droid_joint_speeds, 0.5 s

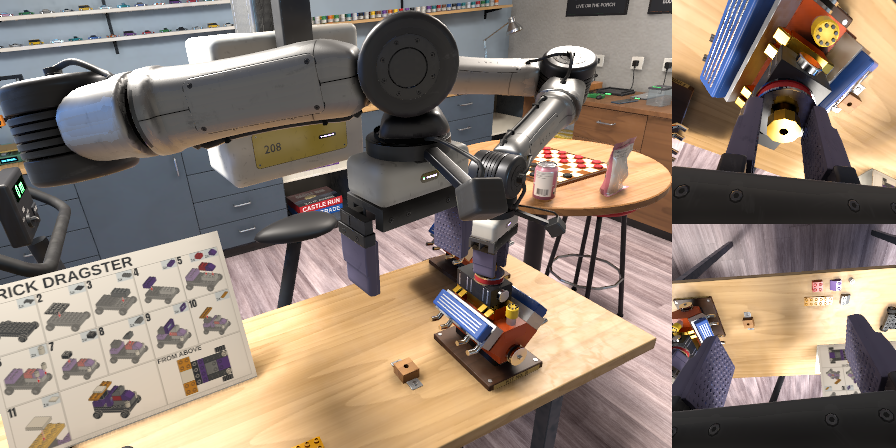R joints 99 28 -89 80 -83 97 -128, 603 -148 432, 0 0 -100, 0 -100 0, 94. L joints 88 47 -110 122 77 -73 94, 412 195 206, 0 1 -100, 28 -96 -1, 35. Torso joints 576. Base. Camera 889 -380 645, -79 43 -43, 51 85 -8

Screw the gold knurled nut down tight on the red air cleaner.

[0.00, 0.00, 0.00, 0.00, 0.00, 0.00, 0.00, 0.00, -0.02, 0.00, 0.02, 0.00, -0.01, -0.02, 0.24, 1.00, 0.000, 0.000, 0.000, 0.000]
